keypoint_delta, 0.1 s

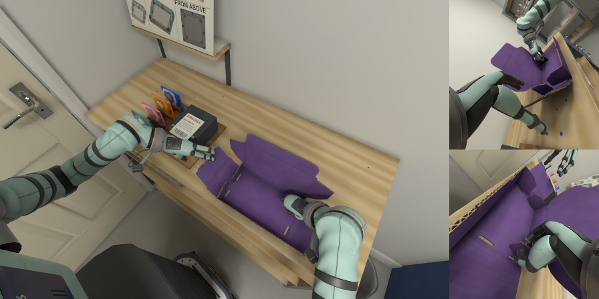R 161 620 184, 19 97 16, -67 0 75, 0, tips 16 32 90, 16 43 91, 6 37 53. L -108 533 311, 37 92 14, -92 35 16, 81, tips 13 10 103, 17 -88 104, 3 -89 105. Base. Camera 646, -5 84 54, 100 6 0

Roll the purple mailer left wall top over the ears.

R500505501500500499499500499t502518489i504482486 L465522502523495498492498516t500487501i500512501m500512500 B500500500
